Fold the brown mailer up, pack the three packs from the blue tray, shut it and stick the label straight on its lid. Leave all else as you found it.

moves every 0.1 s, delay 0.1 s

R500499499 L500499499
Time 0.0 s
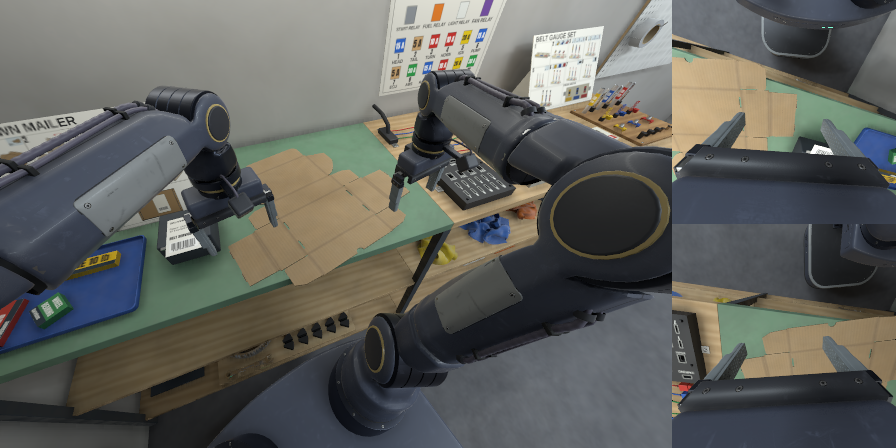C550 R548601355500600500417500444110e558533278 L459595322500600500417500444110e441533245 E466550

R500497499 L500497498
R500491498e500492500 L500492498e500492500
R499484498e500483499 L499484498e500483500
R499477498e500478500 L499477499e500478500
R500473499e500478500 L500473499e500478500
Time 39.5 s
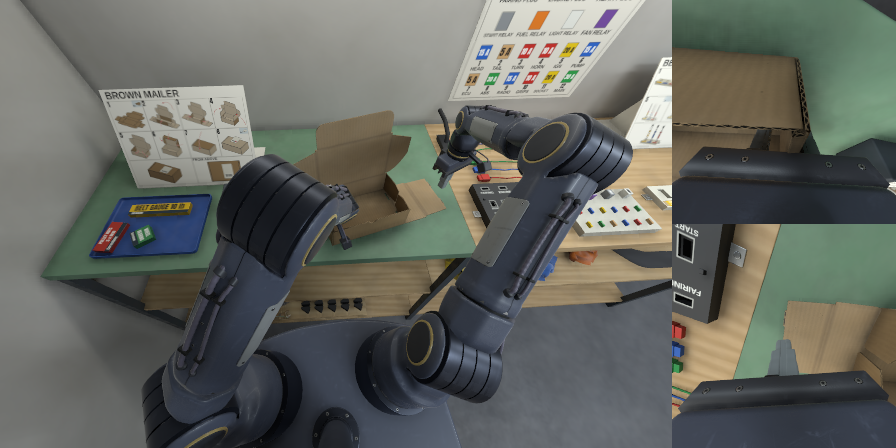C556 R590650388500600500412500453000e584558318 L494658361482588544406497467030e489548285 E491556

R503527501
R498521499
R498513498
R494505497
R490502496
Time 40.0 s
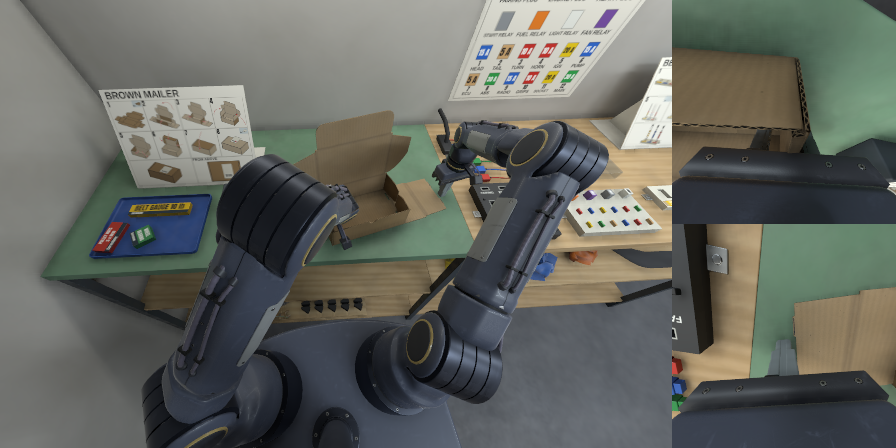C556 R593662389500600500406500467000e585564322 L494658360482588544406497467030e489548285 E491556

R489500496
R491496497
R494487498
R493479497
R490476496
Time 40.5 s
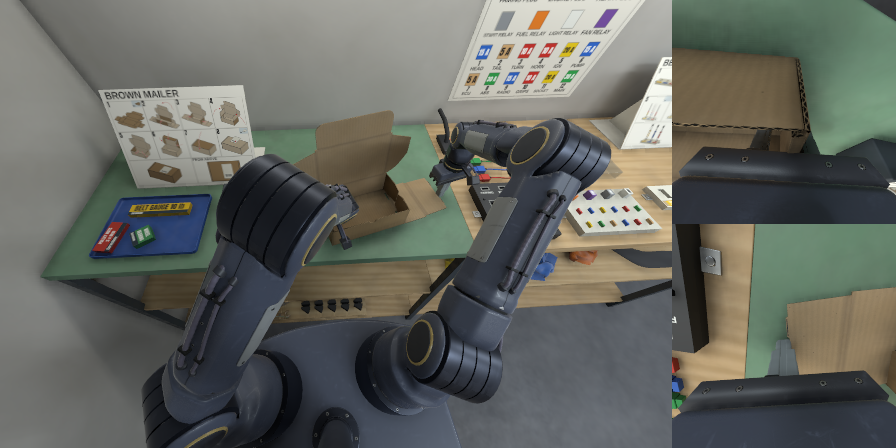C556 R590660388501600500406501467000e583562321 L494659360482588544406497467030e489548285 E491556

R487477495
R484478495500500501500e499490491 L497506500
R482481494
R480483493
R478486492
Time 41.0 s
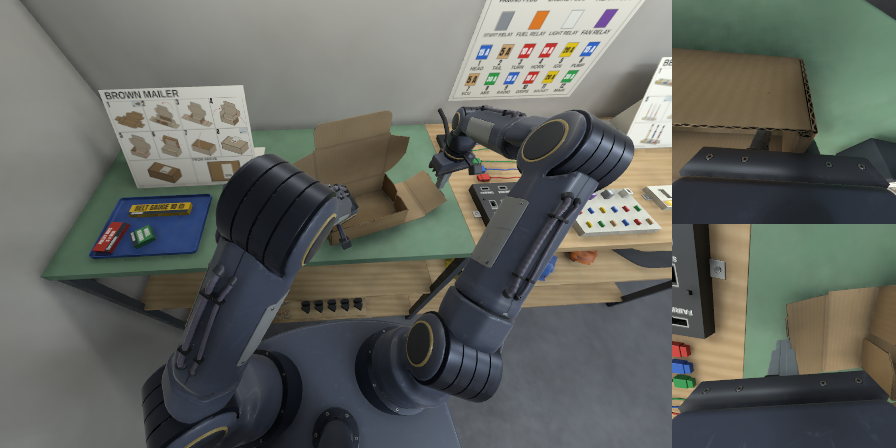C556 R586648387501600501406501467000e582555316 L494659361482588544406497467030e489548285 E491556

R476488491
R475492491
R474496491
R476501492
R483511499
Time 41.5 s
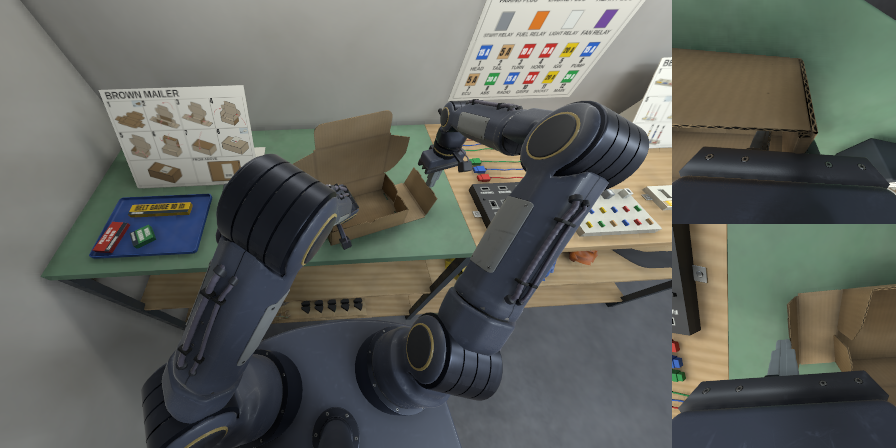C556 R575643383501600500406501467000e579551313 L494659361482588543406497467030e489548285 E491556

R491522508
R495528513
R496527513
R497518508
R498505502
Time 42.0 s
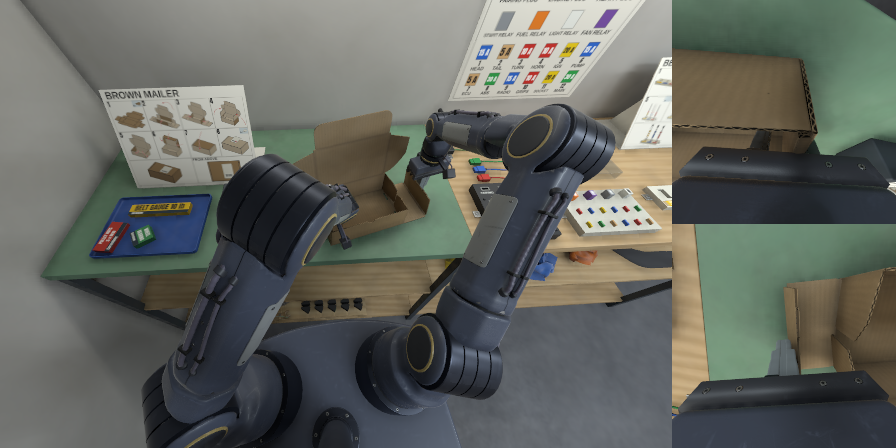C556 R570654387500600500406500467000e577556319 L494659361482588543406497467030e489548285 E491556

R496490499
R493481497
R489478496
R485480494
R482482493
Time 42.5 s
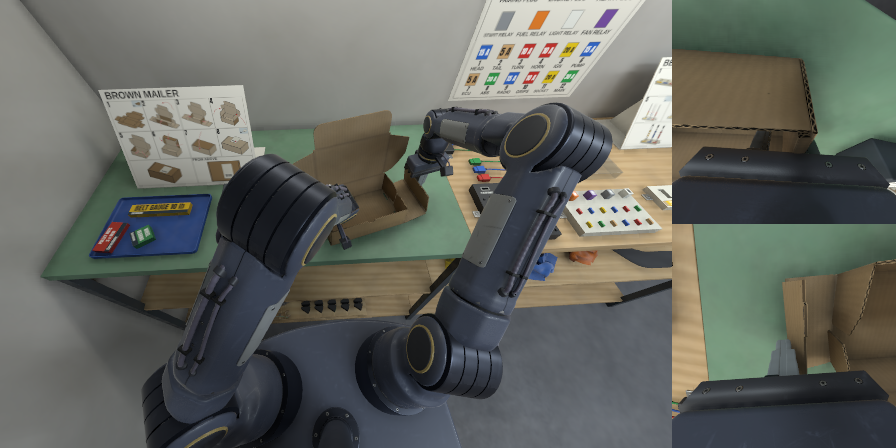C556 R568650387500600500406500467000e576554318 L494659361482588543406497467030e489548285 E491556

R479483492
R478486492
R477488491
R476490491
R476492491500500500540
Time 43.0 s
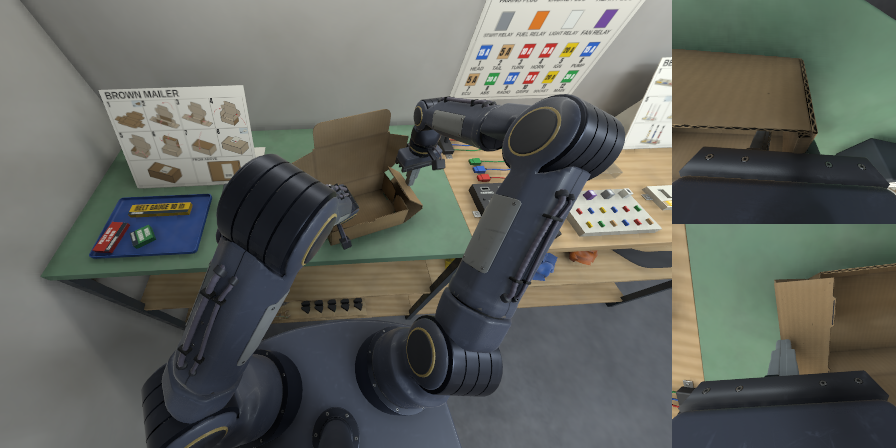C556 R559642384501600500406501467000e572549314 L494659361482588543406497467030e489548285 E491556

R476495491500500500540
R477498492500500500540
R486500495500500500540
R494500498500500500530
hold
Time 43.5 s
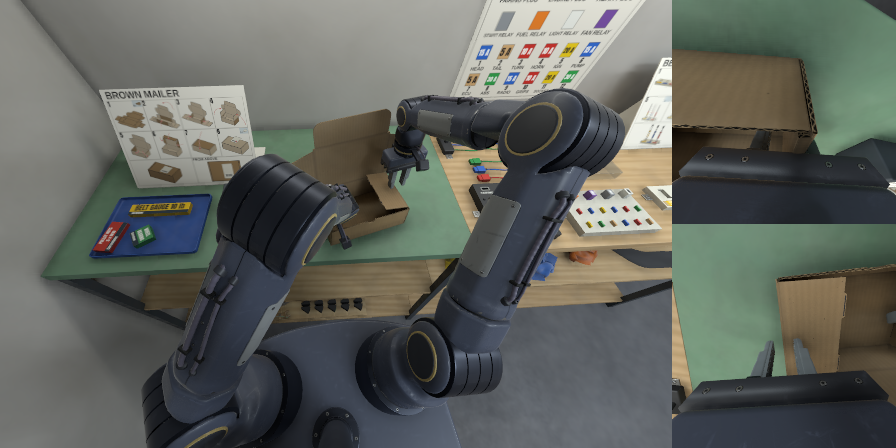C556 R549639380501600500406501467035e569547313 L494659361482588543406497467030e490548286 E491556

hold
R492507498508499503500
R485515497516499506500
R487520496522500508500
R493522497523500508500
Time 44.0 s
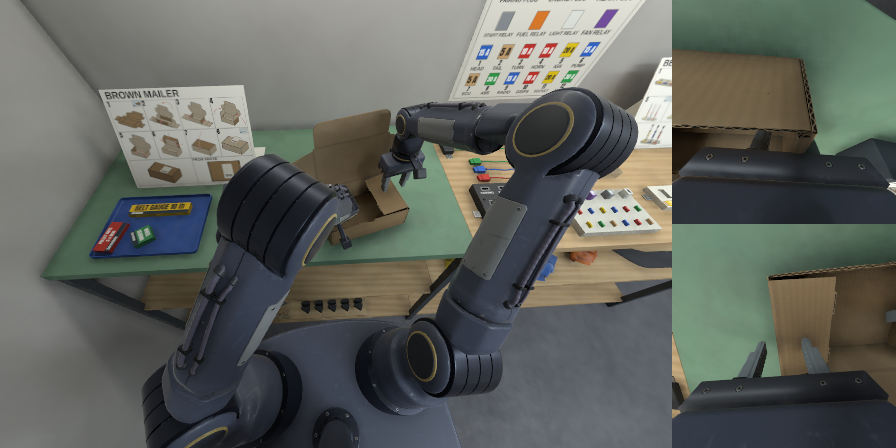C556 R546643380497599511406500466050e570545310 L494659361482588543406497467030e489548285 E491556

R498524498523500508500
R501524499521500507500
R508521501514500505500
R513516503505500502474
R512509503501500500500
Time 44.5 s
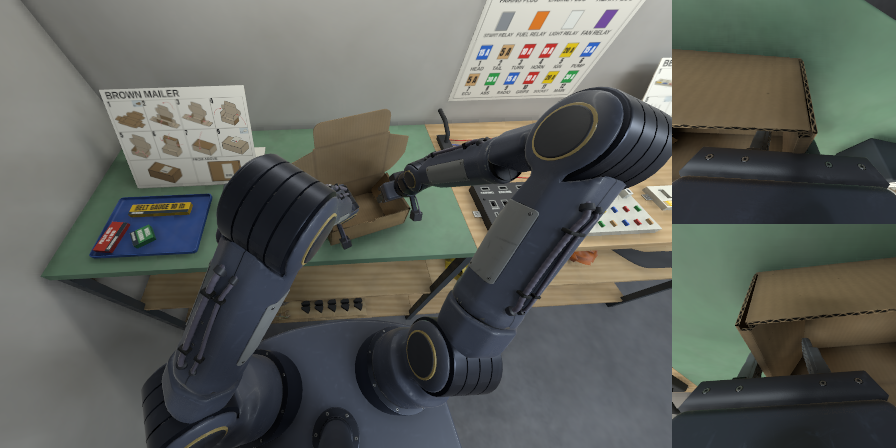C556 R545654380484588545406500467051e573543306 L494659361482588543406497467030e490548286 E491556

hold
hold
hold
hold
hold
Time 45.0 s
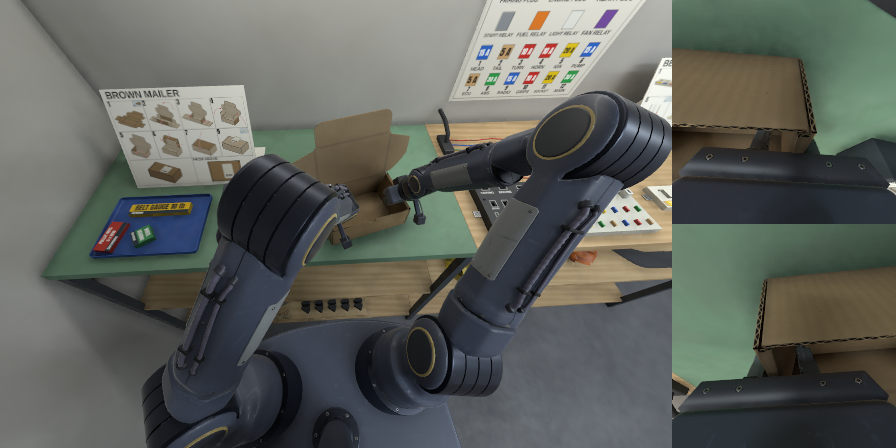C556 R547657380483588545406499466028e575545307 L495658361482588544406497467030e490548286 E491556

hold
R503500501
R503504501
R503508501
R503511501
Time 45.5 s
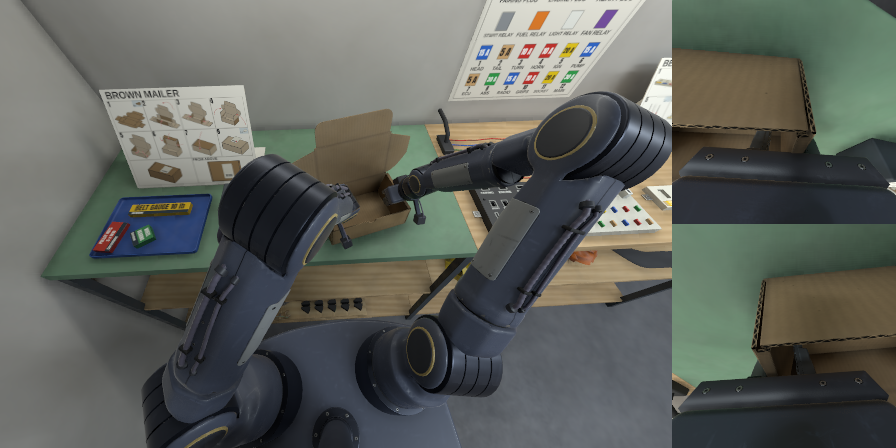C556 R547657380483587545406499466026e575545307 L495659361481588543406496467030e490548286 E491556

R504512501500500498497
R505511501500500497500
R507510502500501496500
R508510502500501495500
R510510503500501494500
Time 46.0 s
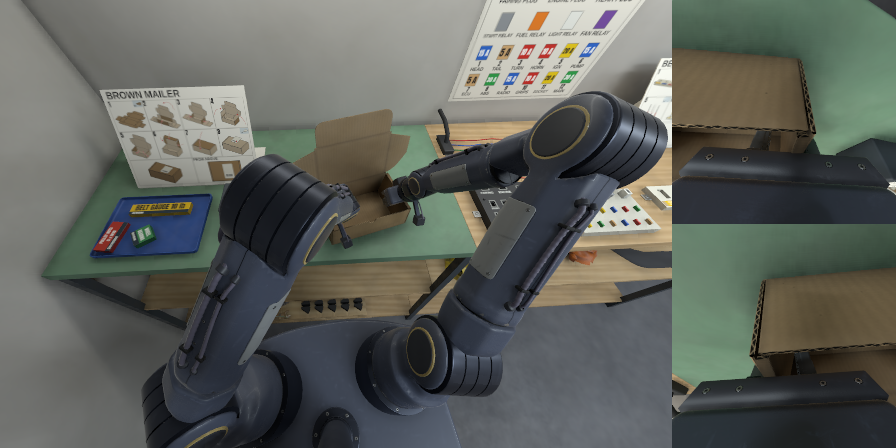C556 R547658381483587546406500466027e575545309 L495659361481588543406496466030e490549286 E491556

R511510503501501493500
R512510503501501492500
R512510504501502491500
R513510504501502491500
R514510504501502491500
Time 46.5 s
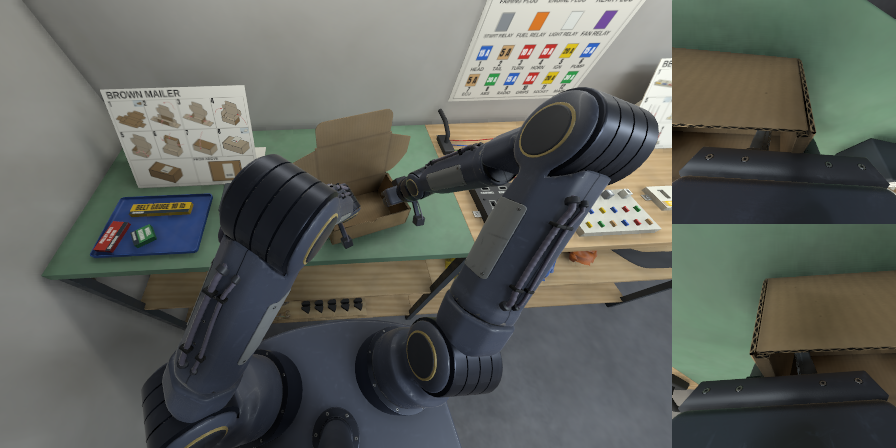C556 R548658381486587548406504465028e571544309 L495659361481588543406496466030e490549287 E491556

R514510504502502492500
R514511504502502492500
R514511504501502492500
R513511504501502493500
R512511503501501494500
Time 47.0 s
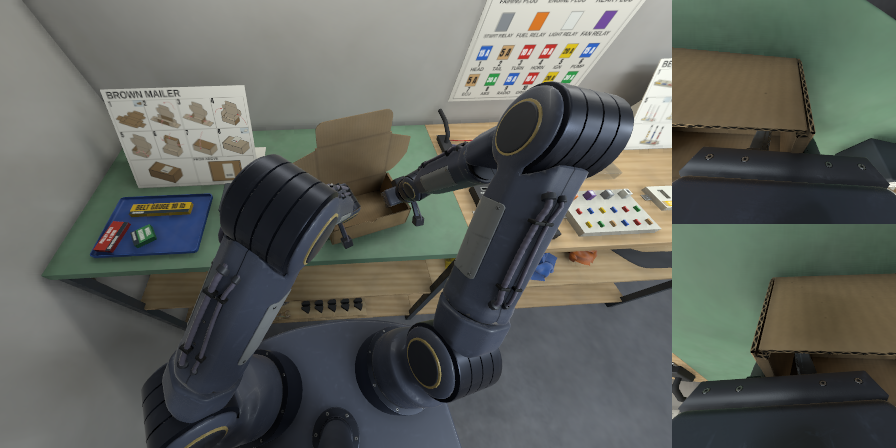C556 R549657381492586550407511466027e563542309 L495659361481588543406496466030e490549287 E491556

R512511503501502494500
R513511503501502494500
hold
R512511503
hold
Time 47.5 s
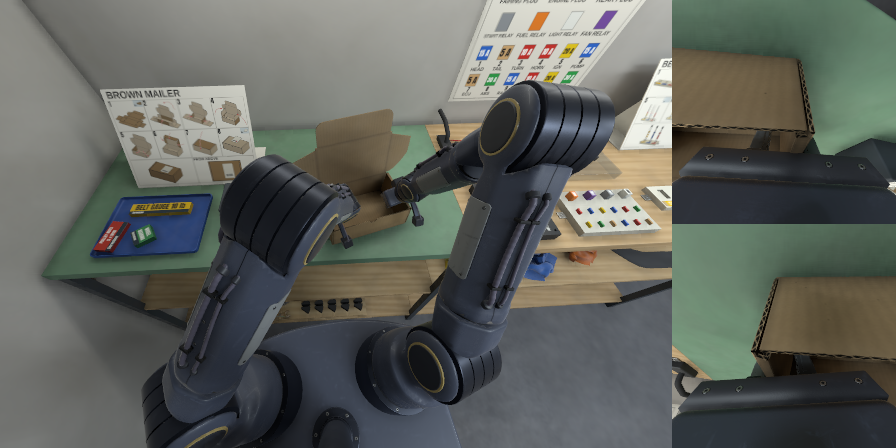C556 R550657382495586551407515465027e559542310 L495659361481588543406497466030e491549286 E491556

hold
R510510502499503498500 L498507499
R509509500498503501493 L498508500
R507507500498503502500 L498509500
R506506499498502502500 L498509500
R506505500499501502500 L497509500
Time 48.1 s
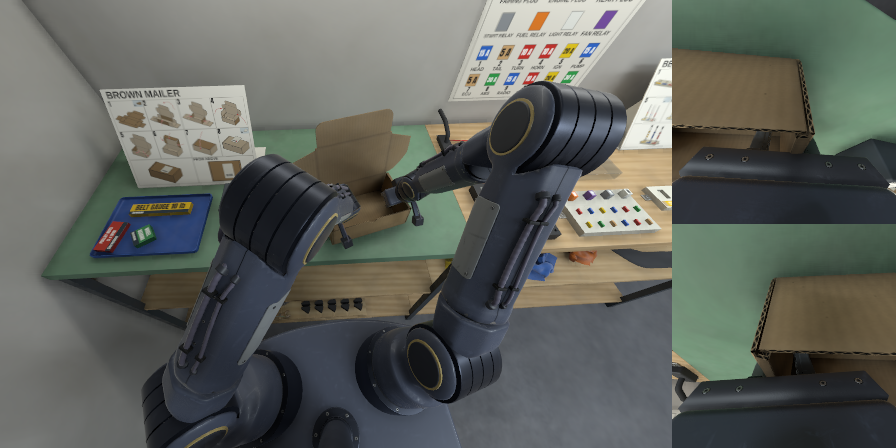C556 R550658381493587549406511467025e562542309 L495659361481588543406497466030e490549286 E491556

R505504500499500501500
R505504500500500500500 L497509500
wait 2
R507504500
R508504501
hold
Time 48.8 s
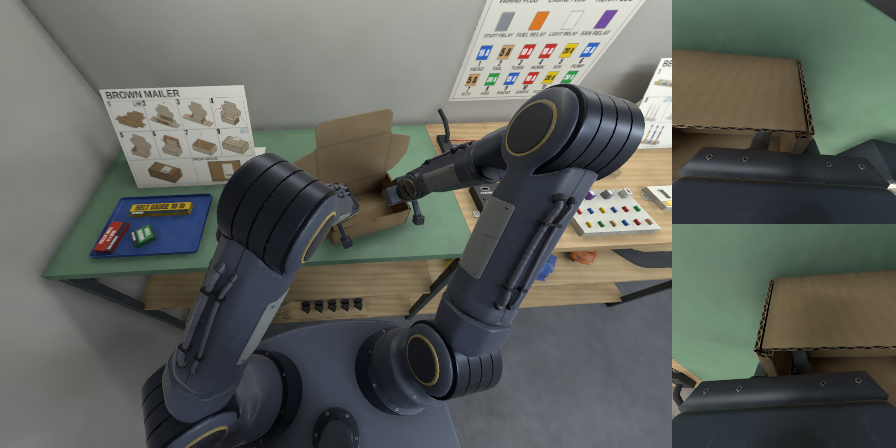C556 R549658381490588547406507467021e567543309 L495659361482589543406497467030e490548286 E491556

R509504501
R509506501
R509507501
R509509502501500498500
R510510502
R511510502501501497500
R512510502502501495500
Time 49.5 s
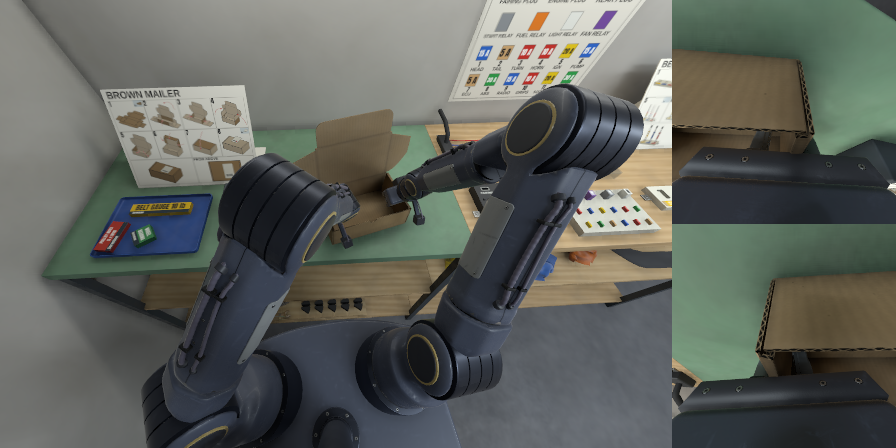C556 R550658381490587548406508467022e567543310 L495659361482589543406497467030e490549287 E491556

R512510502502501495500
R512510502502501495500
R512510502502502495500 L497509500
R513509502502502495500
R513509503502502495500
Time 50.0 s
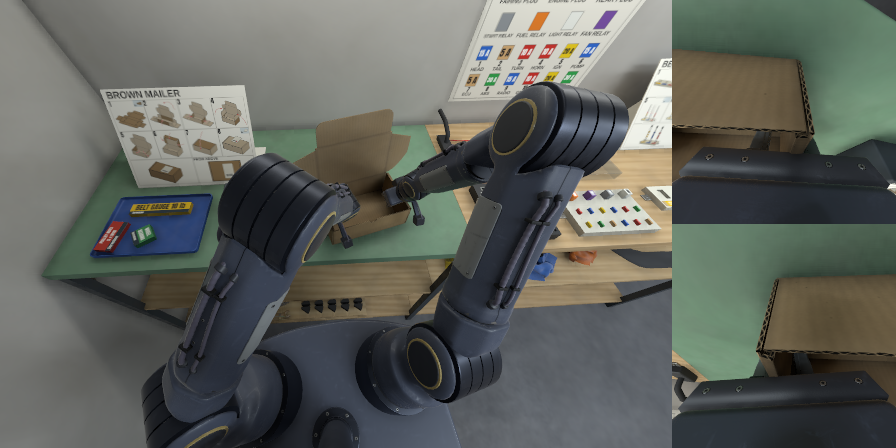C556 R550658381494587549407513466022e563542310 L495659361482589543406497467030e490549287 E491556

R513509503502502495500
R513510503502502495500
hold
R513510502501502496500
R513510502501502496500
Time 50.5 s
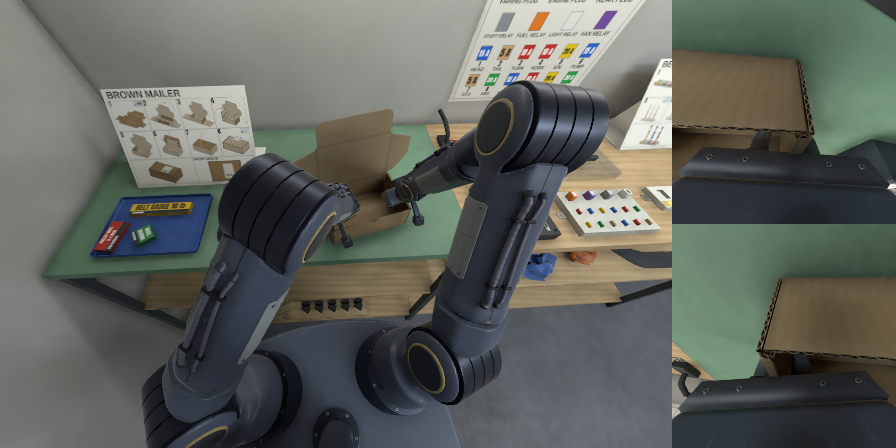C556 R551658382497586550407516466022e558542310 L495659361482589543406497467030e490549287 E491556

hold
R512510502501502497500
hold
hold
R512509502501502497500
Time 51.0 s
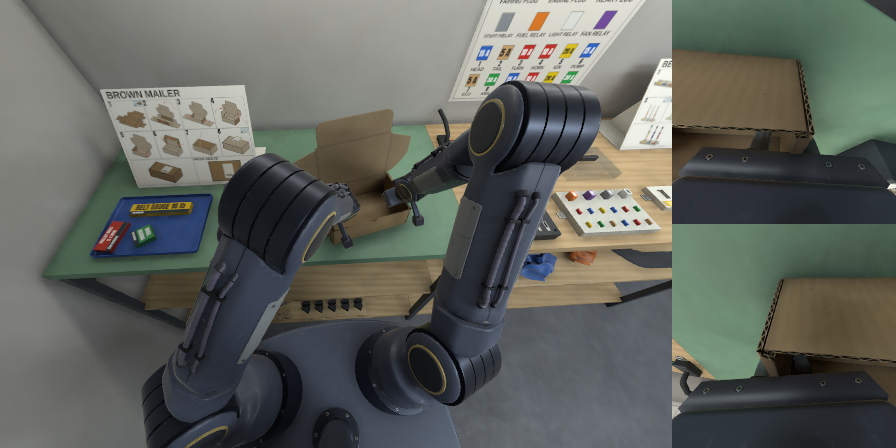C556 R551658382499586550407518467022e556542310 L495659361482589543406497467030e490549287 E491556

R511508503502501497500
R511508503502501496500
hold
R512507503502502496500
hold
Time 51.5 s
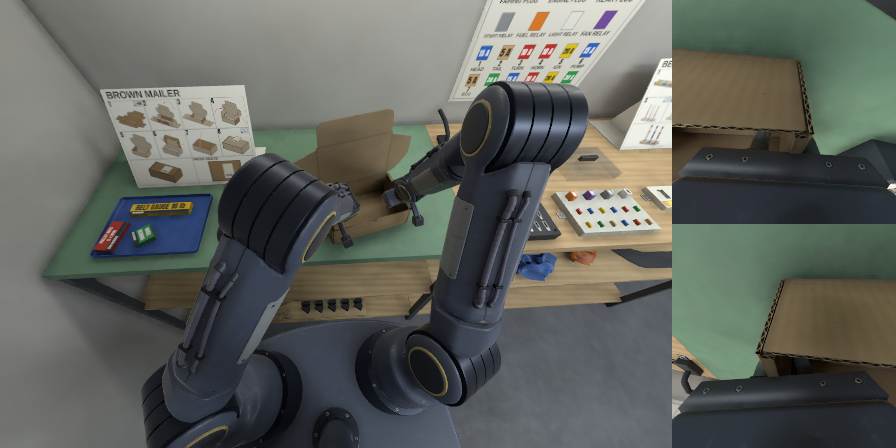C556 R552658382500586551408520467022e553542310 L495659361482589543406497467030e490549287 E491556

hold
hold
hold
R509510502500502502508
R506511501498502507500
R503512500497502509500
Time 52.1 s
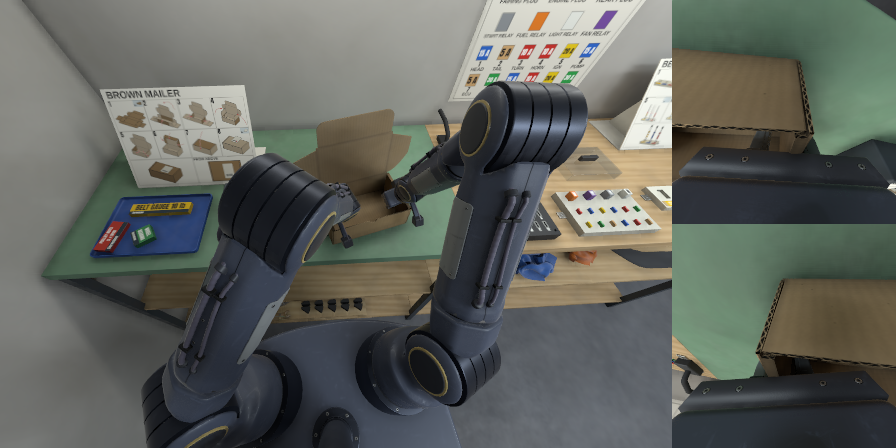C556 R552658382499586551408518467022e556542310 L496659361482589543406497467030e490549287 E491556

R501511500498500509500
R501510500500499507500
R503509501
hold
hold
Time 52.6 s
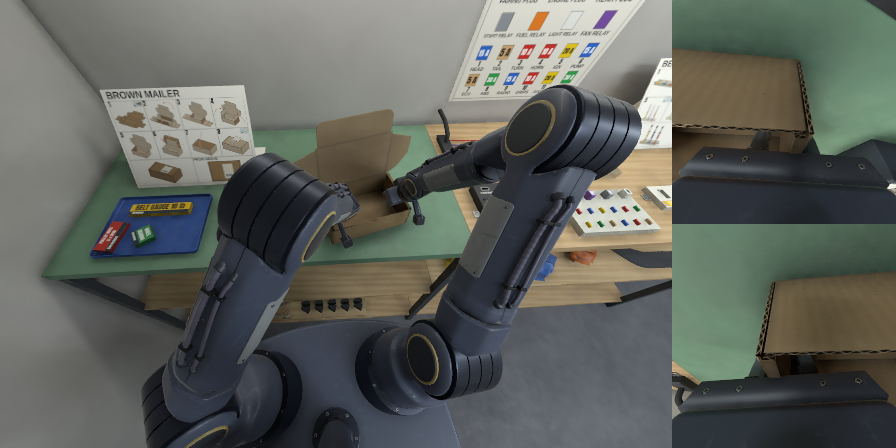C556 R550659381491588546405507469031e568544310 L495659361482589543406497467030e490549287 E491556

R506493498492499500500 L498492496494500497500
R507475494482500498500 L500475492484500493500
R503458492477500498500 L502457492480501490500
R499452487475499497500 L502451488478501489500
R499456490482499497500 L491455491484501491500
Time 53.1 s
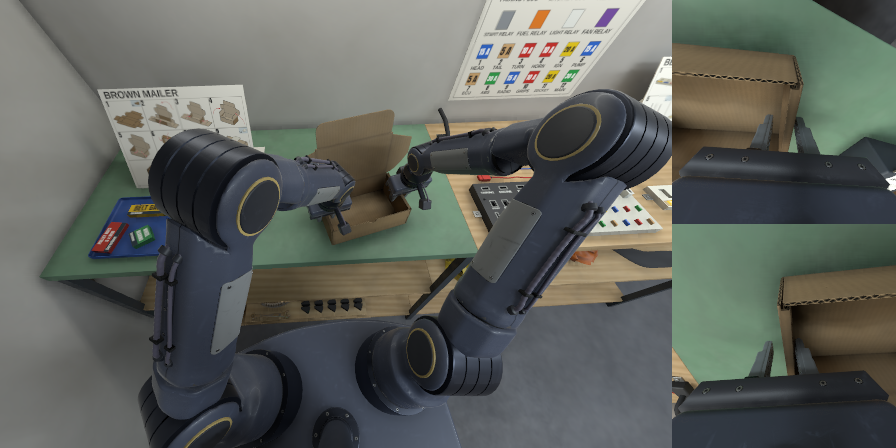C556 R552650378495596526405503468031e574544305 L495650358489596524406498467030e472543290 E491556

R499467495491499499500 L477465496492500496500
R501475498497492499500 L461480499498500499500
R504476500499482499500 L449492500
R506477501500475499500 L442500501500505500500
R508478502499473498500 L443501501499512500523
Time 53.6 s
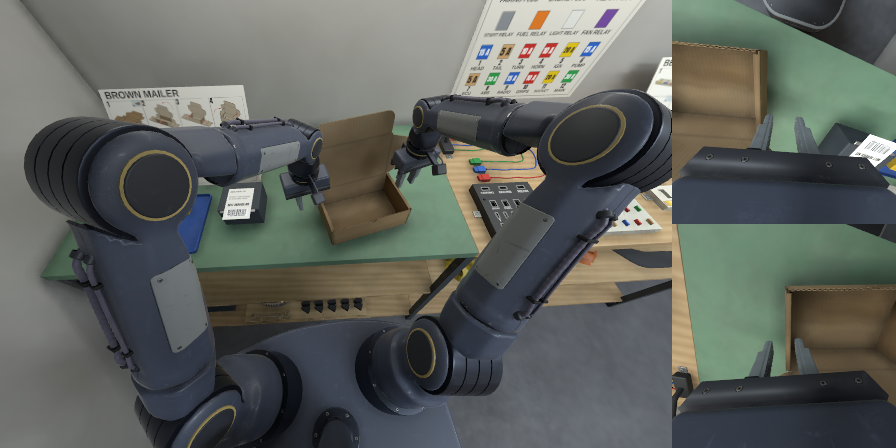C556 R553633376497600509410501456031e575542303 L481635356497599510405500467030e454538288 E491556

R509478502499472498500 L444501501499519501500
R509479502499472498500 L443502502499524501500
R510479501499472498500 L443502504499527501500
R509479502499472498500 L444502506499527502500
R509478502500472498500 L444502507499527502500
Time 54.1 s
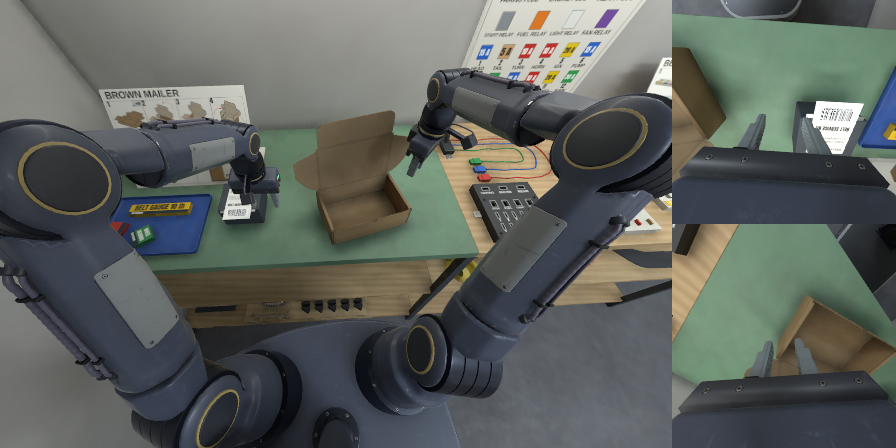C556 R558622378496600505443502418031e578542301 L451636358499600509400499502053e436539286 E491556

R508478503499472498500 L445502507498527501500
R507479506499472498500 L444502507498527501500
R505481510499472498500 L444503507499527501500
R502485514499473498500 L445502507499527502500
R497489517499473498500 L445502507499527502500
